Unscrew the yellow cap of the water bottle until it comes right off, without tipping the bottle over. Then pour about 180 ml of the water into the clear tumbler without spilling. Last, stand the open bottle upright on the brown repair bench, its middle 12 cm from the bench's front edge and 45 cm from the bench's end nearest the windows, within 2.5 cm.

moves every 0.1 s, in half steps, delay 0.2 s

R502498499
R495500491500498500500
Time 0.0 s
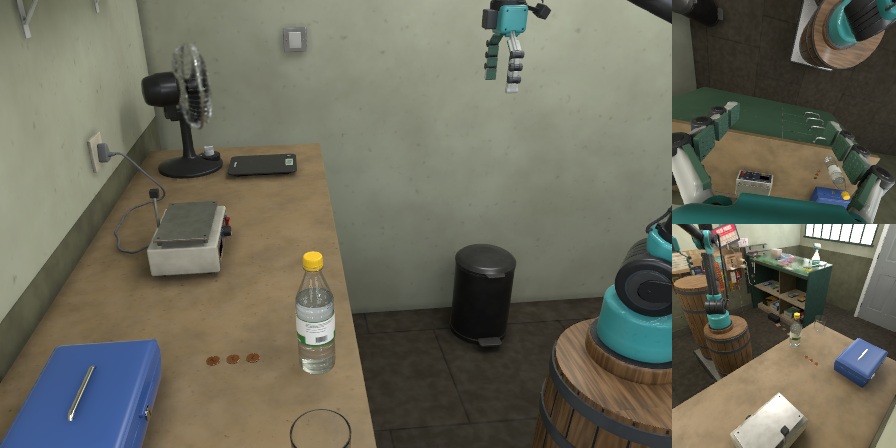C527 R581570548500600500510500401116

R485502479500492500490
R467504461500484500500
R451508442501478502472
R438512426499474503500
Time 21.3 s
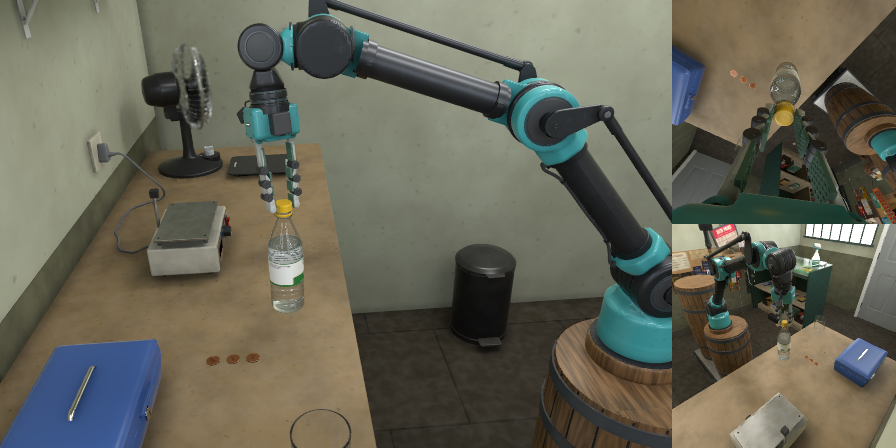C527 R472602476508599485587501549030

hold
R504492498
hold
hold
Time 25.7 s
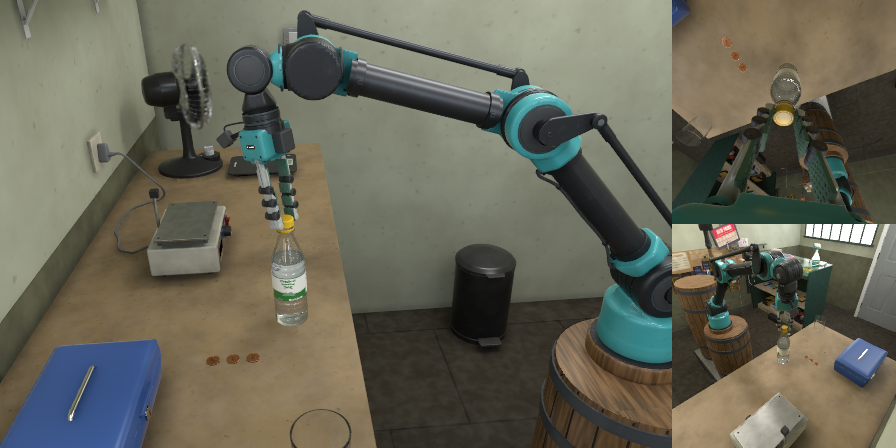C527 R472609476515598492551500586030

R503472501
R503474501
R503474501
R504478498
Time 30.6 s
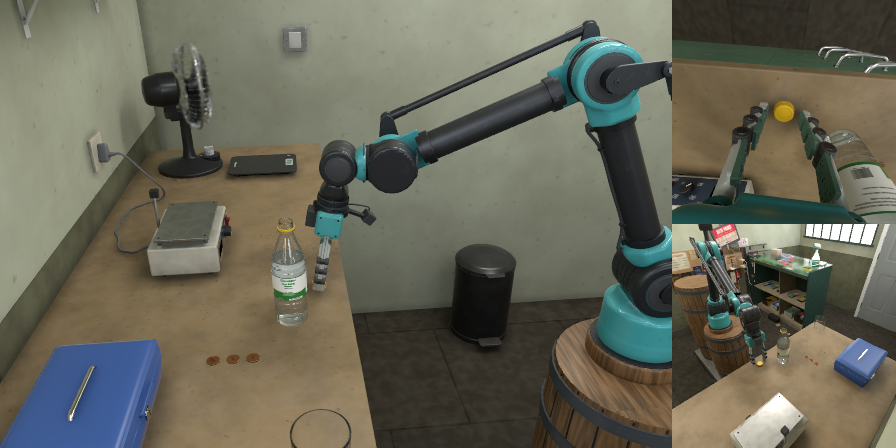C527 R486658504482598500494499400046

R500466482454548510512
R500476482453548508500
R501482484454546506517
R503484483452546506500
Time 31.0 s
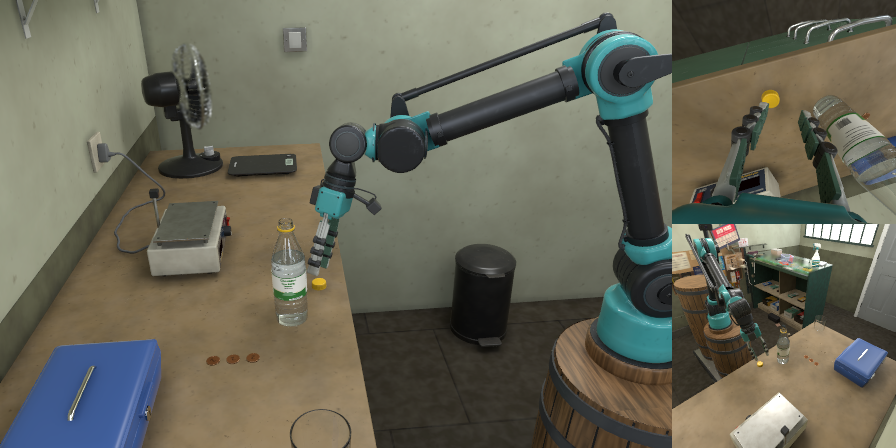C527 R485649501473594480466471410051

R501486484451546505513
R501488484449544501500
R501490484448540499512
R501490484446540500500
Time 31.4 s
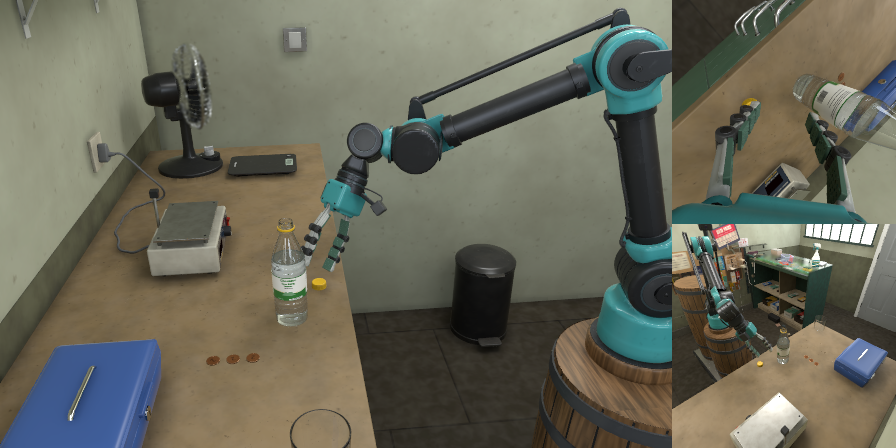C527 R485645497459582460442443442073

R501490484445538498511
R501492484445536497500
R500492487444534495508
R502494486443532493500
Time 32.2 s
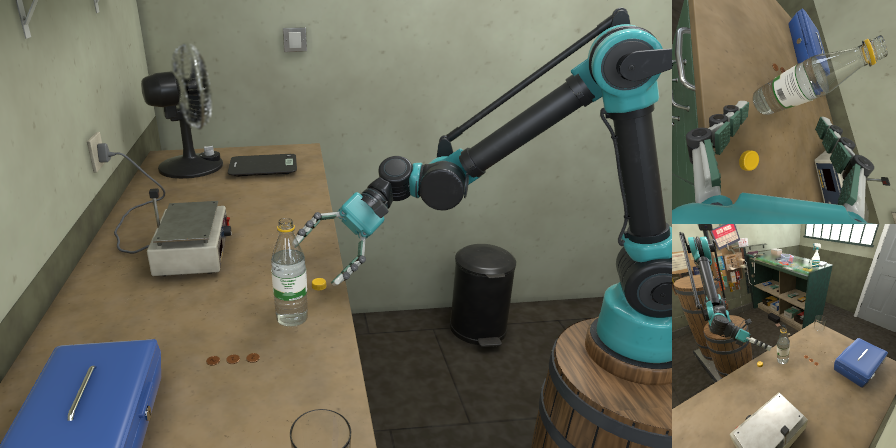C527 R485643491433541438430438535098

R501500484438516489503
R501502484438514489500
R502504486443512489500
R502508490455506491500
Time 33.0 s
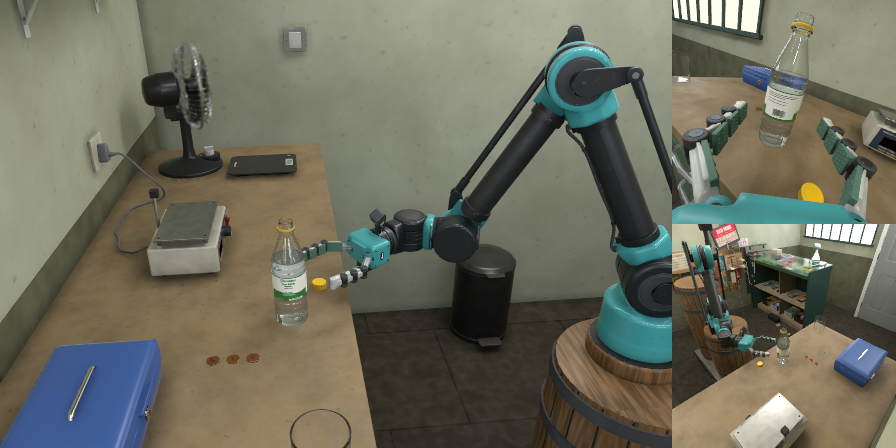C527 R485645486422501438438498578101

hold
hold
hold
R490498489
R476498479
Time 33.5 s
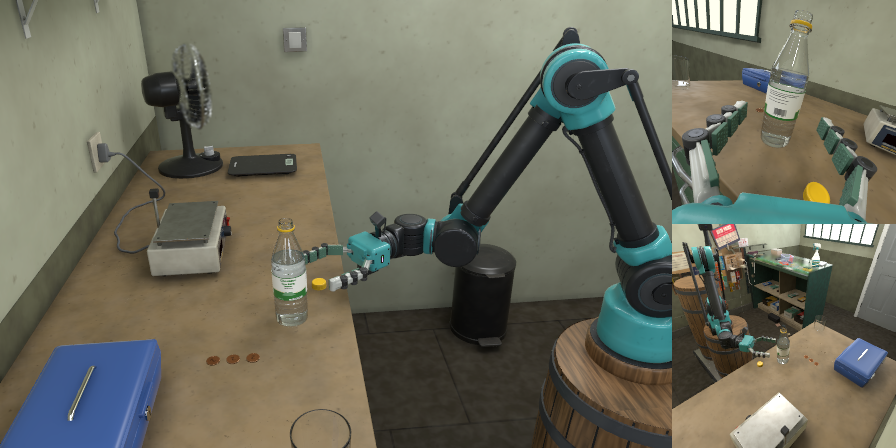C527 R485646486421500438438500579101

R460498464
R451496455
R449496456
R456496462
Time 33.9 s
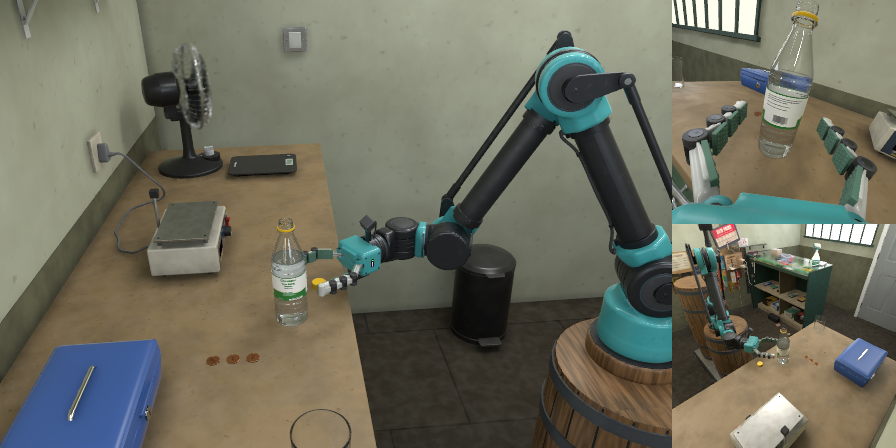C527 R478646480421500438438500579101

R464498469500500500500
R475498477
R488496486
R497496495
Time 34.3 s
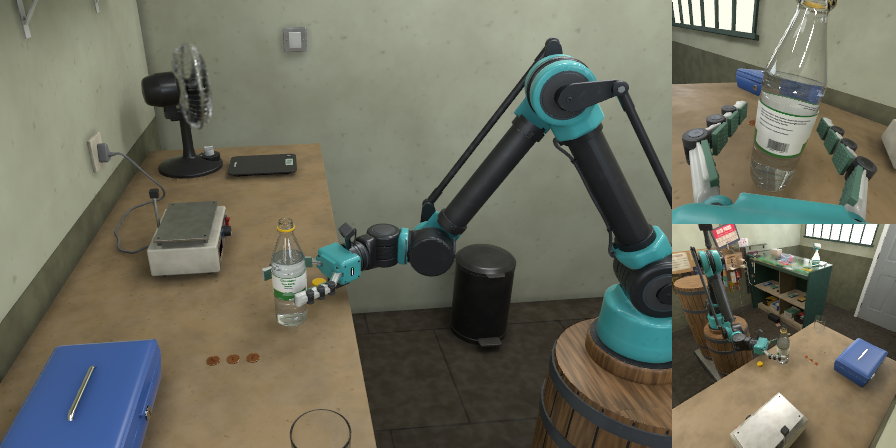C527 R469646473422500438438500578101

hold
R503498501500500500460
R503496501500500500460
R502496499500500500460
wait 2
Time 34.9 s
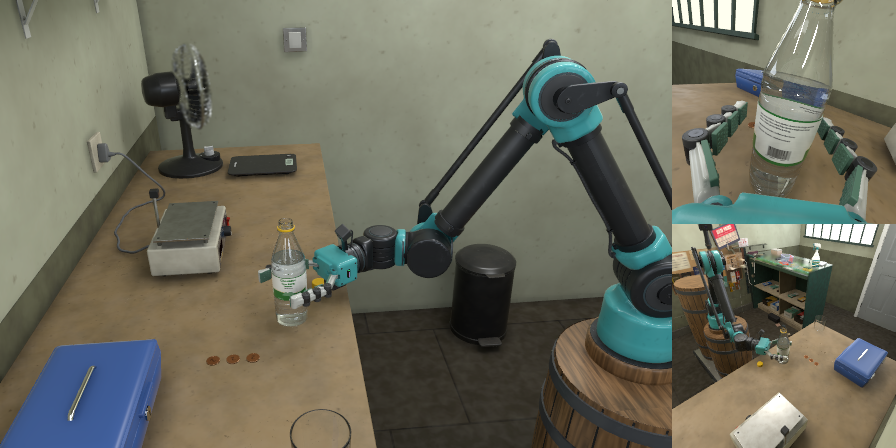C527 R468646472422500438438500578101

R502498499500500500460
R502498499500500500460
R502496499500500500460
R502496499500500500460
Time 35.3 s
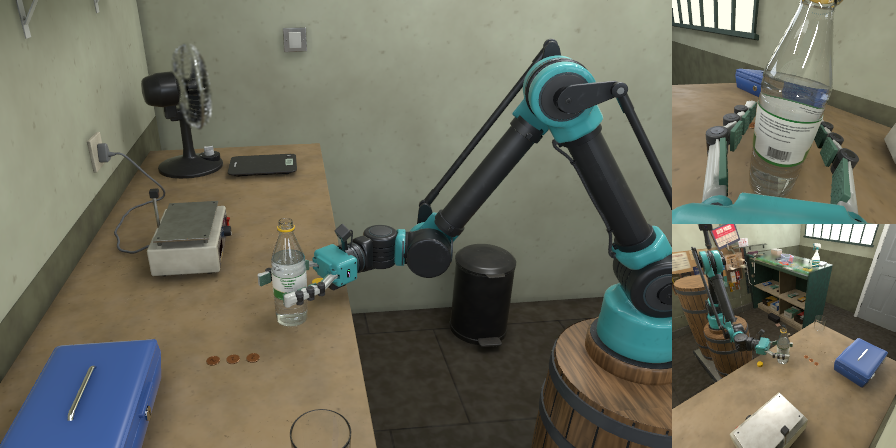C527 R467646472422500438438500578073

R503496501500500500490
R503496501500500500490
R502496499500500500490
R502496499500500500490
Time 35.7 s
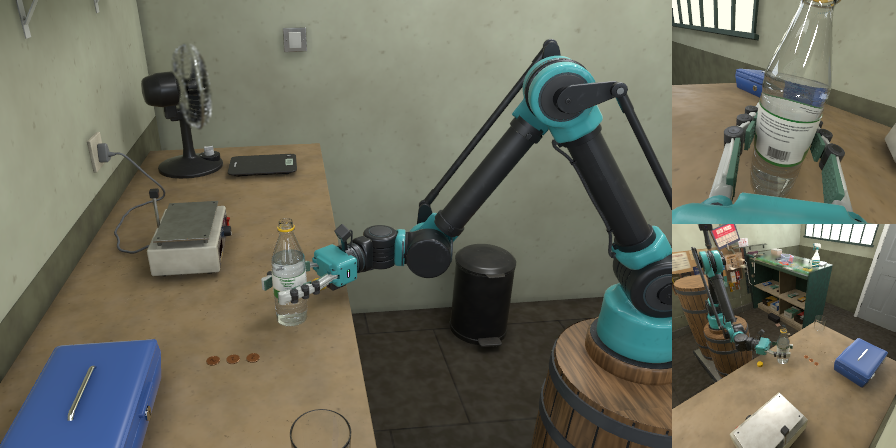C527 R467646472422500438438500578056

hold
hold
hold
hold
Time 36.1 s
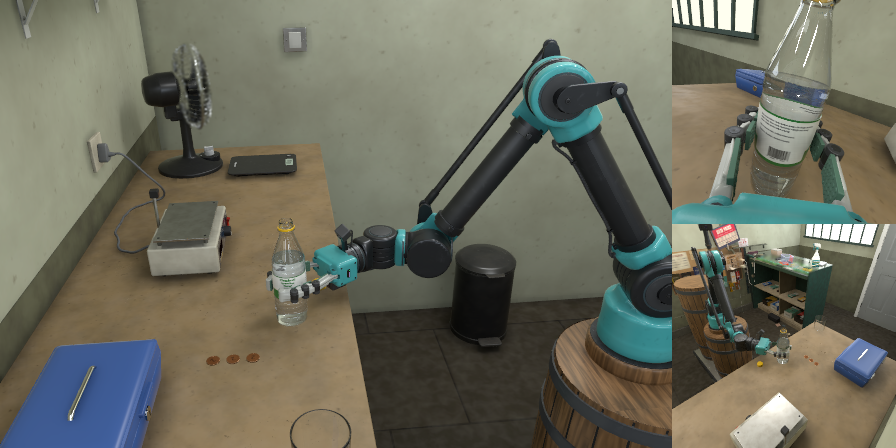C527 R467646472422500438438500578053

R502482499
R502466495501500502500
R502456472504500504500
R502454445507500505500
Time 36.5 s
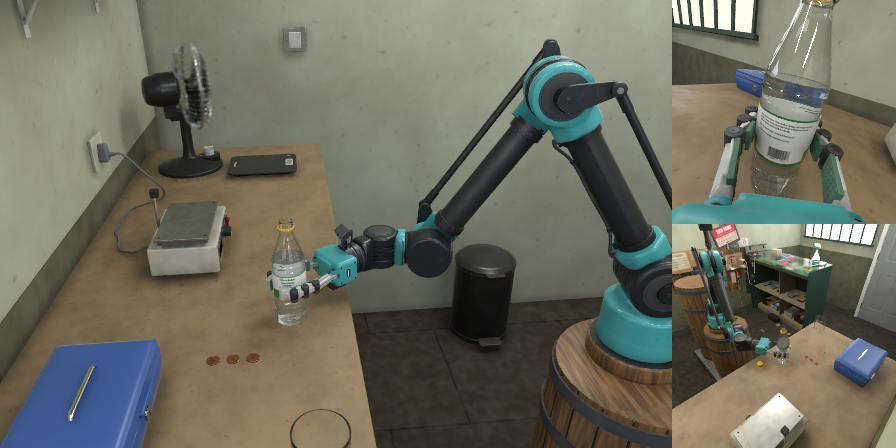C527 R467645472422500438438500578052

R498462425511500508500
R497474414515498512500
R494484409520498517500
R493488407522498518500
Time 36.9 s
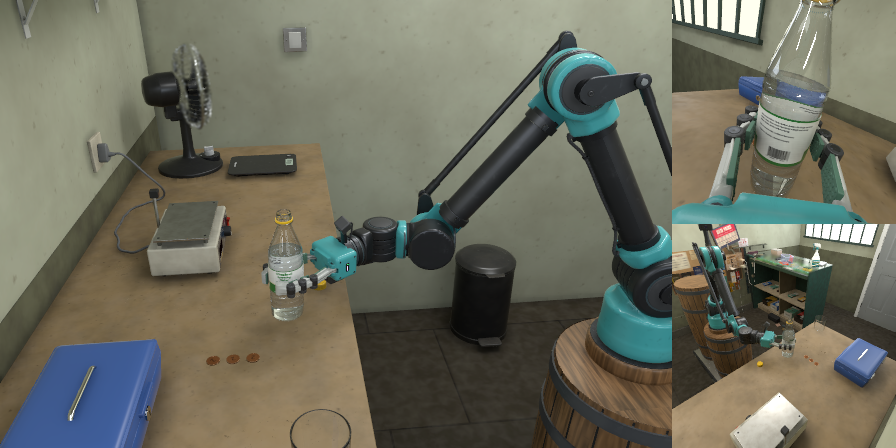C527 R467637462422500438438494578052

R492492408523498520500
R492494408523500520500
R493494407523500520500
R493496407523498520500
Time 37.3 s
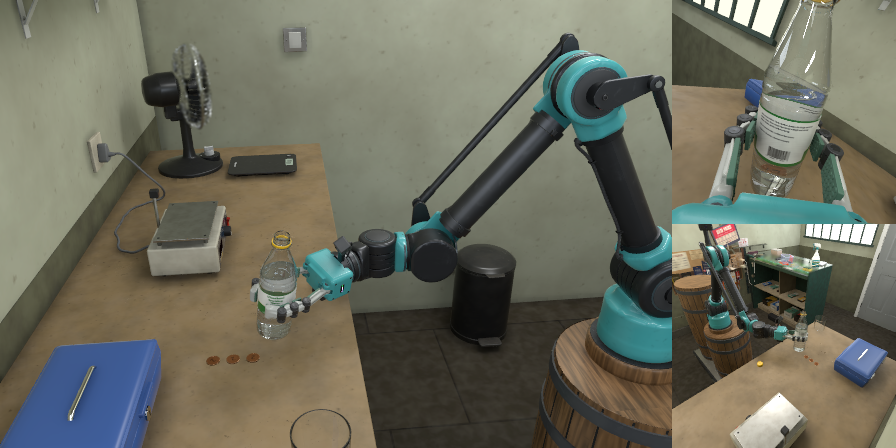C527 R465635442422500437439473575052

R493498410526498520500
R493500414527498522500
R495500424527498522500
R495502437530498523500
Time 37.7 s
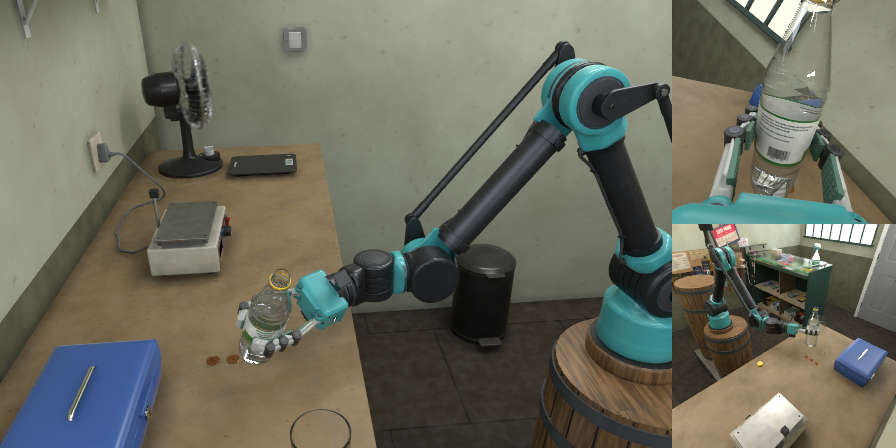C527 R462635422423500437445452568052

R499504458530500525500
R503508476530500525500
R507510487530500523500
R509510491530500523500
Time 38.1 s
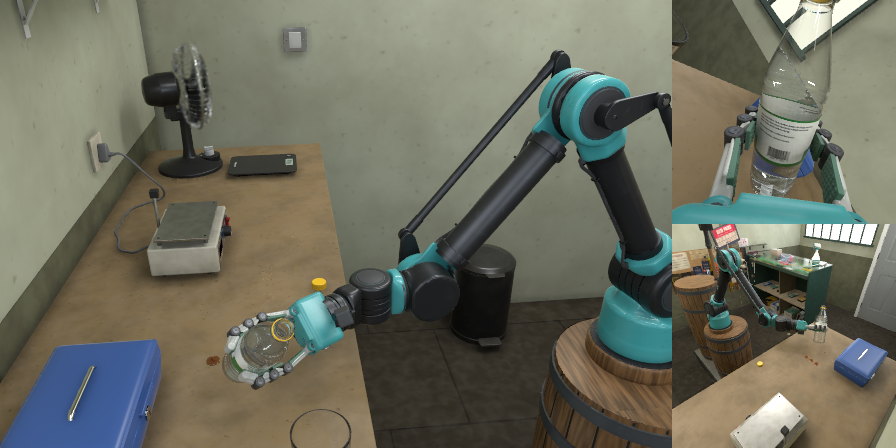C527 R461637409423500436455429554052

R508508494523500520500
R507506496519498515500
R505502497511498508500
R503498501504500503500
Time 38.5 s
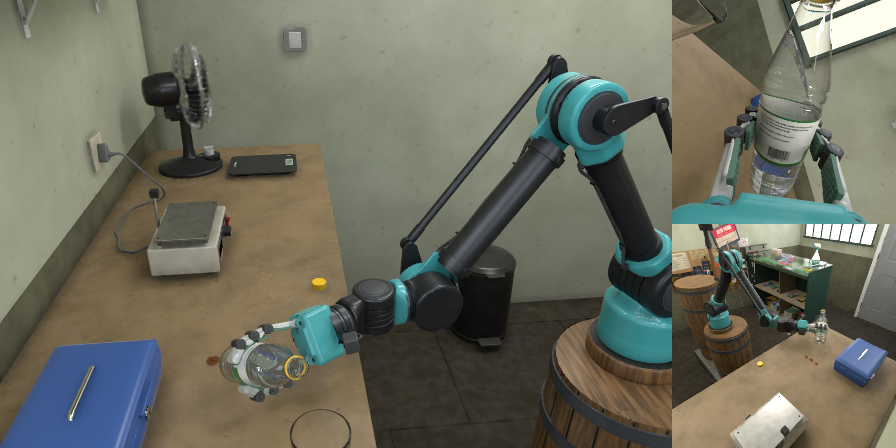C527 R462640406423500436469413538052

hold
hold
hold
hold
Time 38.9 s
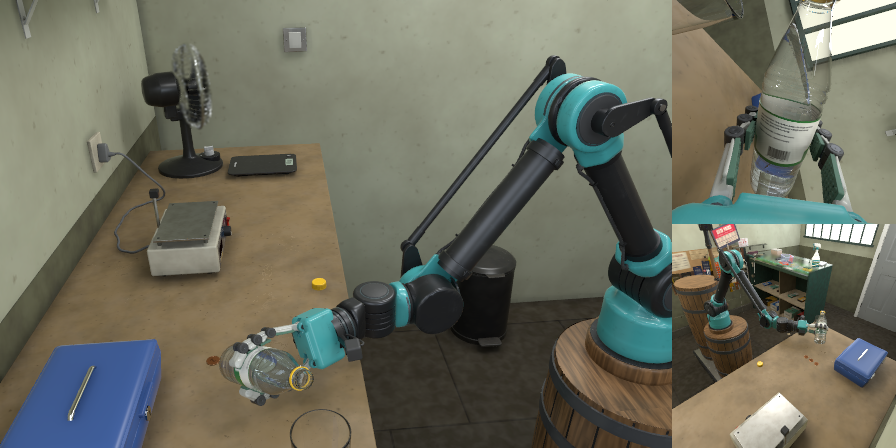C527 R463641406423500436472410534052

hold
hold
R501494502
hold
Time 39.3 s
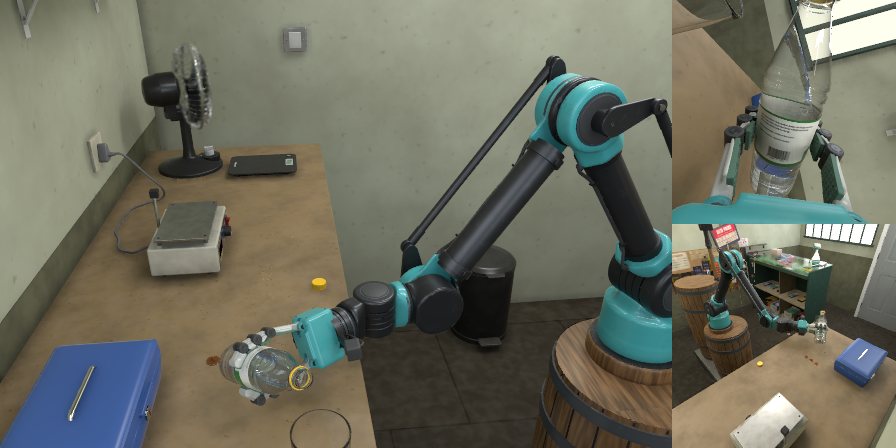C527 R462641406423500436472410534052

hold
hold
R507502496511500508500
R510506493520500517500
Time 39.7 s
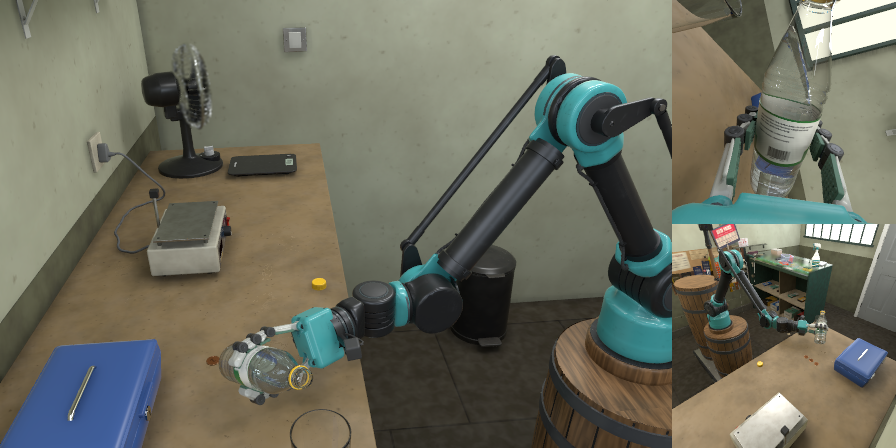C527 R462641406423500436472410534052

R508498494522500518500
R504488498522500518500
R501480502522500518500
R499476503520500517500
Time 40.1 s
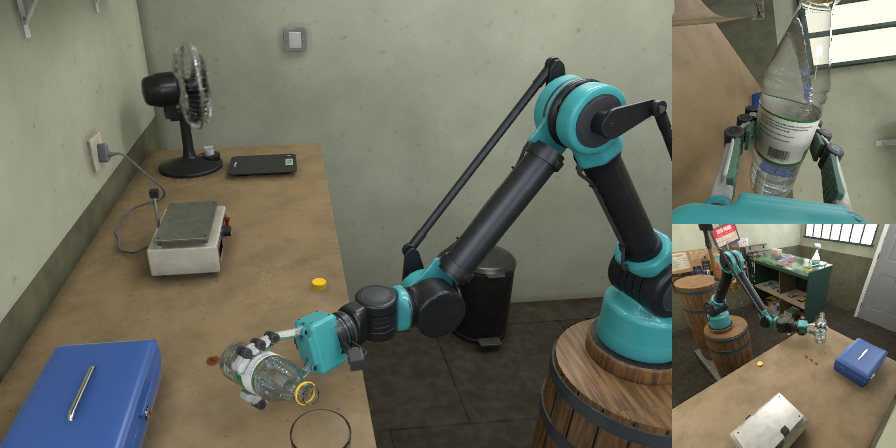C527 R463642405423500436481405524052

R502478504515500512500
R504482503511500508500
R503488501505500506500
R500492500502500504500
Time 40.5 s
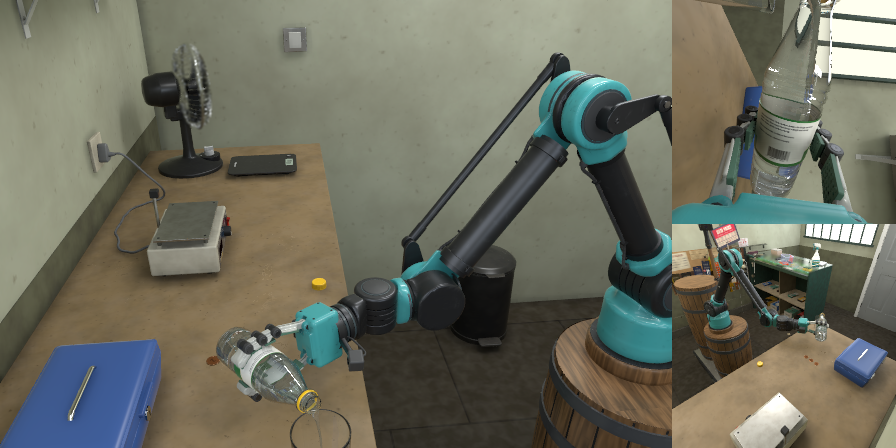C527 R463638405423500436492401509052

R500494500501500502500
R503492501503500501500
R503492501504500503500
hold
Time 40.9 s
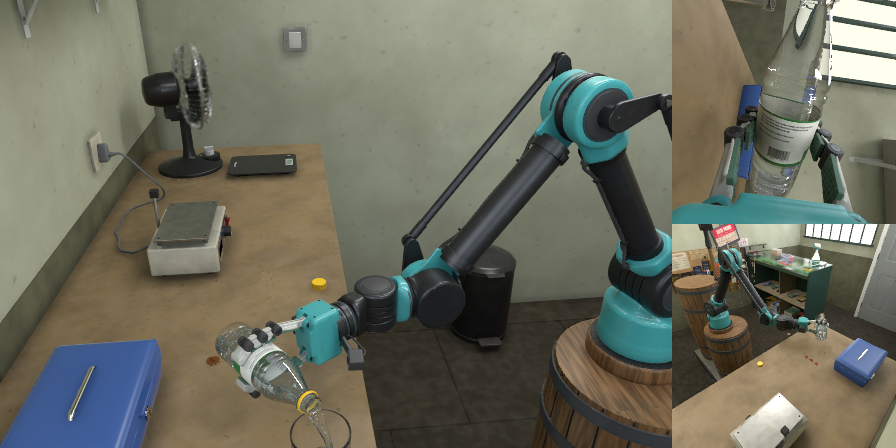C527 R463637405423500436495400506052

R503494501503500501500
hold
R503492501501500502500
R503492501501500502500
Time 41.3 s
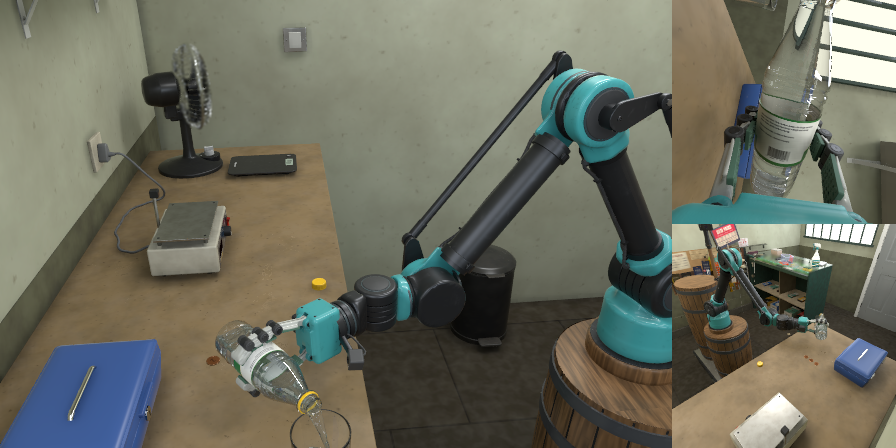C527 R463637405423500436496400504052

R503494501503500501500
R503494501503500501500
R500494500501500502500
R502492499501500502500
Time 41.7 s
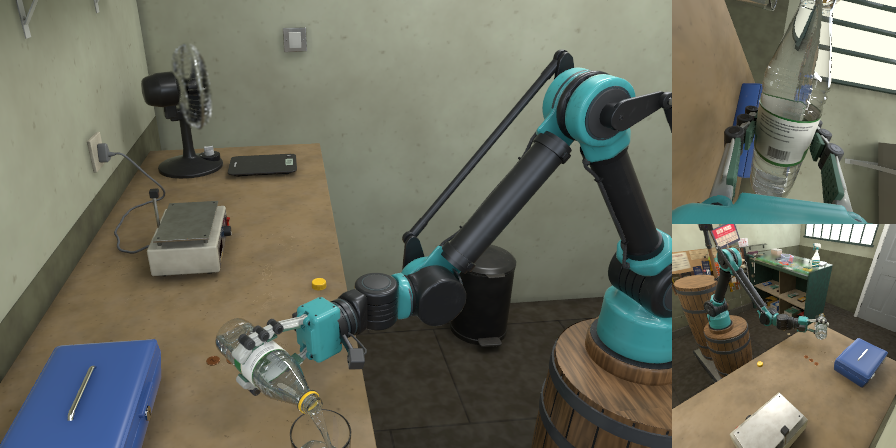C527 R463636405423500436497400503052

R503494501503500501500
R503494501503500501500
R503494501501500502500
R503494501501500502500
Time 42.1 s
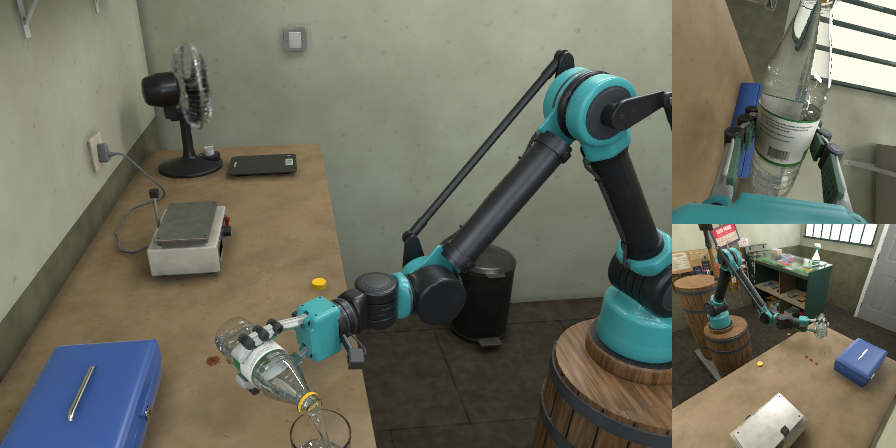C527 R463636405423500436498400501052

R503494501503500501500
R503492501503500501500
R503492501501500502500
R503494501501500502500
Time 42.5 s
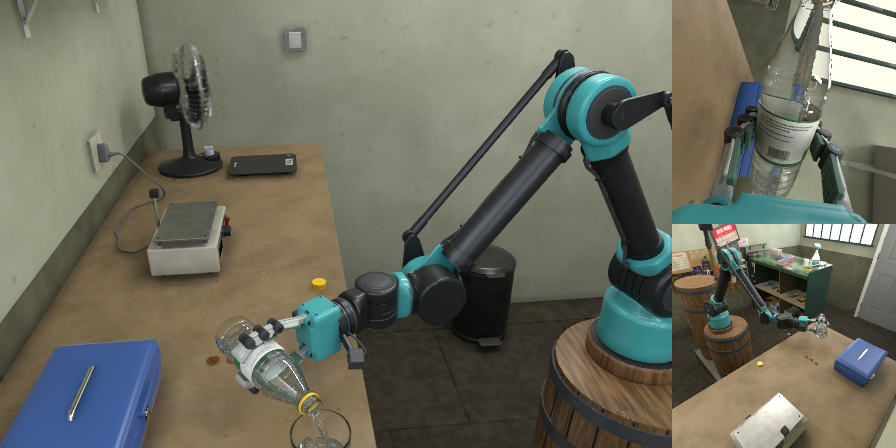C527 R463635405423500436500400500052

R503494501501500502500
R503492501503500501500
R501492502503500501500
R503494501501500502500
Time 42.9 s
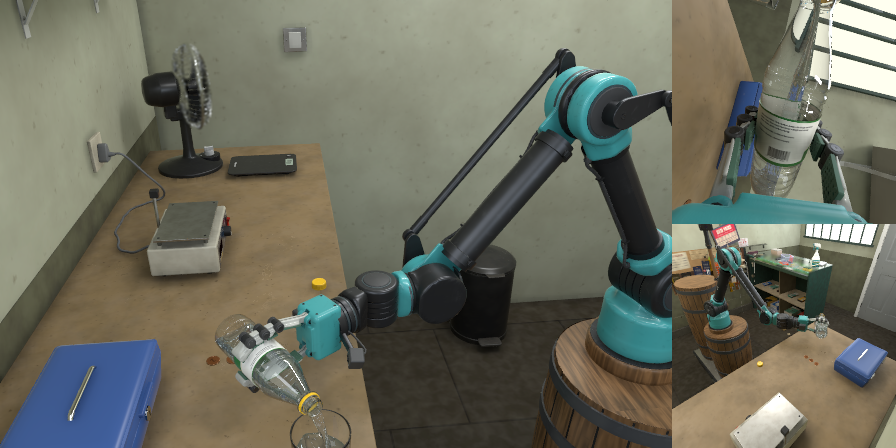C527 R463635405423500436501400499052

R502494499501500502500
R502496499
R501502502496500496500
R501510502487500488500
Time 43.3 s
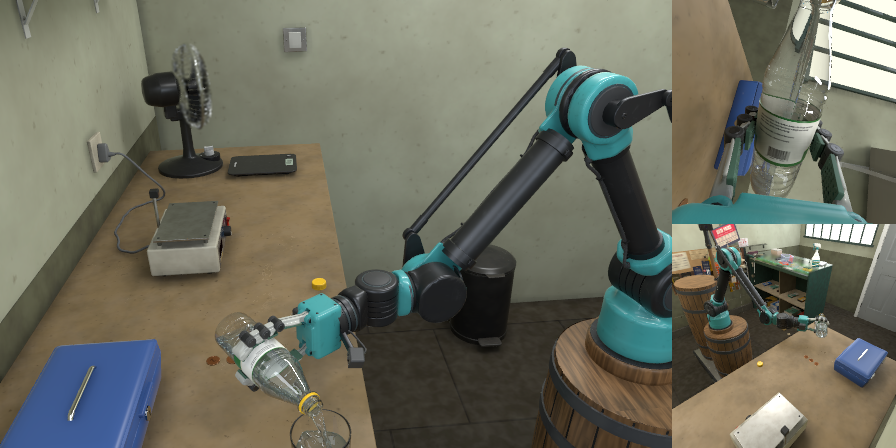C527 R463634405423500436502400498052

R501518502480500483500
R503524501474500480500
R504524498472500476500
R505520497472500476500
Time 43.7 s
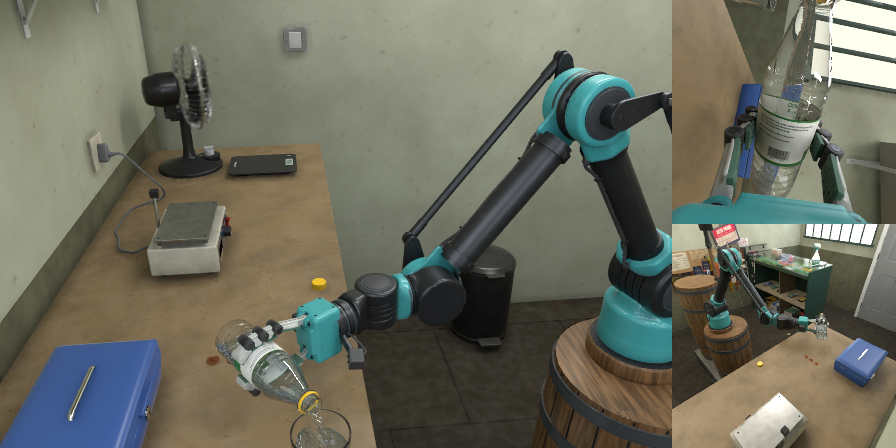C527 R463637405423500436495400506052

R499504503472500476500
R494490510476500479500
R496488509487500487500
hold
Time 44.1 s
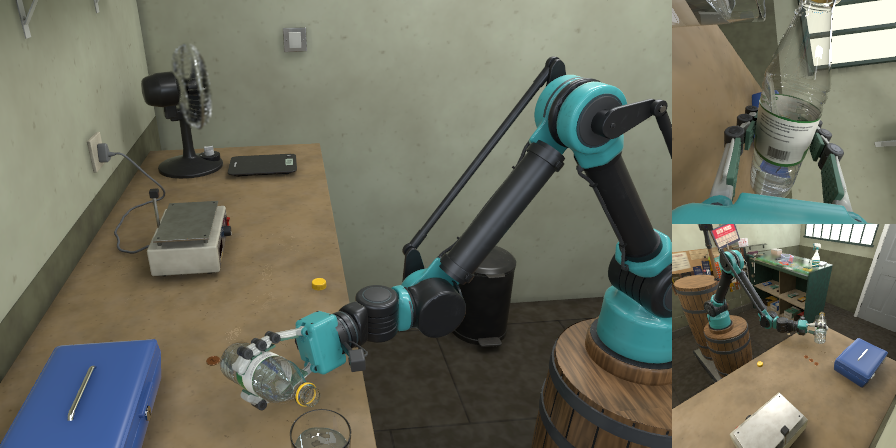C527 R463642405423500436477407527052

hold
hold
hold
hold
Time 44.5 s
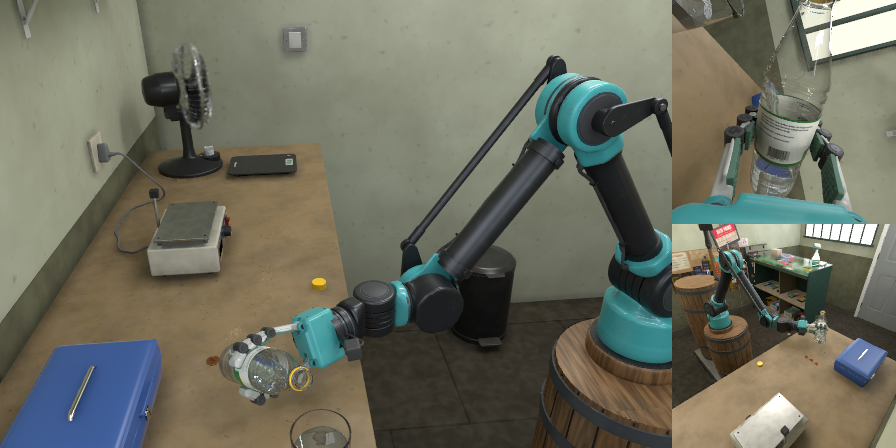C527 R462641406423500436472410533052

hold
hold
hold
hold
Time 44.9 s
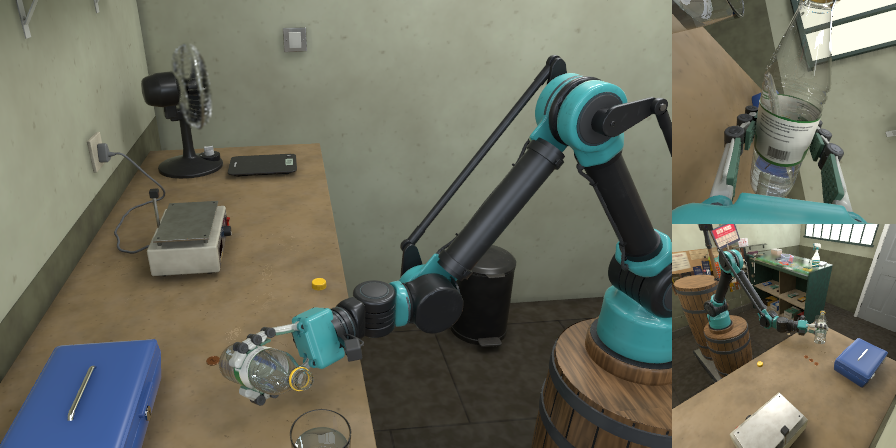C527 R462641406423500436472410533052

hold
hold
hold
hold
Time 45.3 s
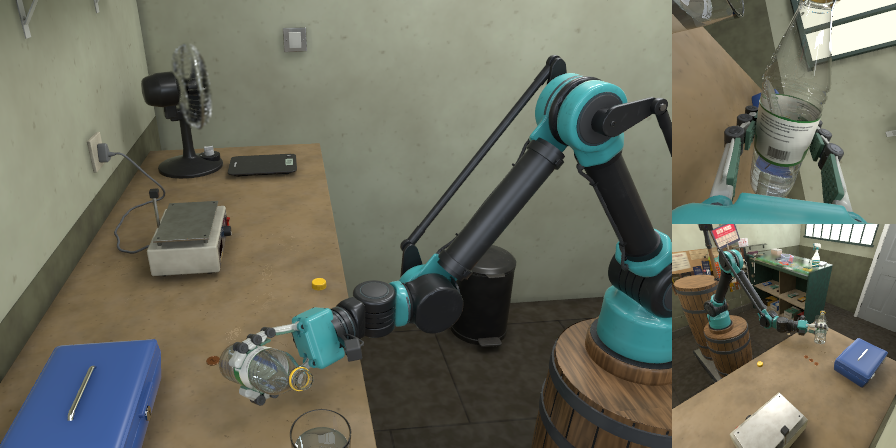C527 R462641406423500436472410533052

R501494502497500499500
R500490504492500493500
R498486505485500488500
R497482508478500484500
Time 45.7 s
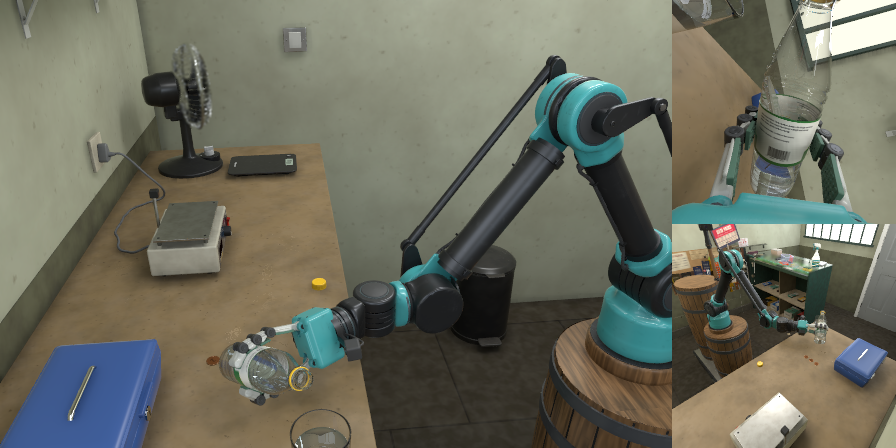C527 R462641406423500436472410534052

R497482508474500480500
R499482512472500476500
R499484516472500476500
R501484533472500476500
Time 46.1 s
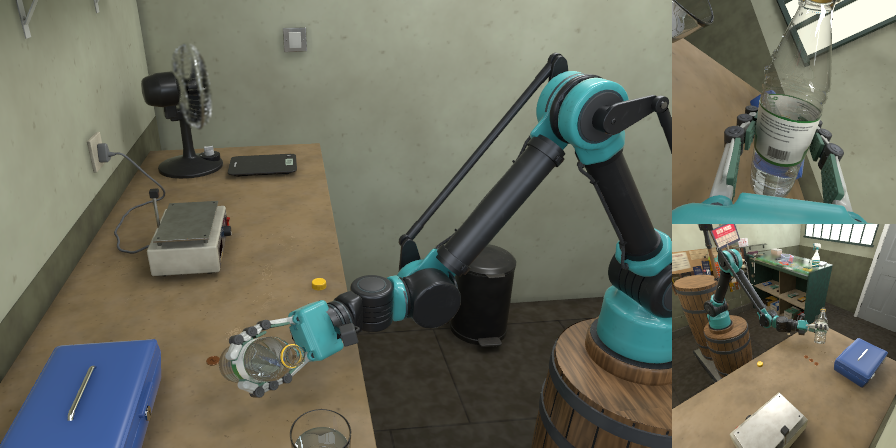C527 R461638407423500436461421547052

R506486551471502479500
R510490569473502478500
R511492580473500478500
R510492587474500480500
